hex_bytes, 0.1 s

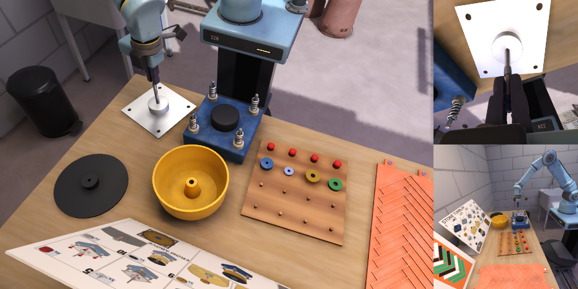R -142 487 545, 0 100 0, -83 0 56, 5. Base. Camera 605, 2 82 58, 100 -3 0

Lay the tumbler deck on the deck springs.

8027FB7C1800800800FFF800800800
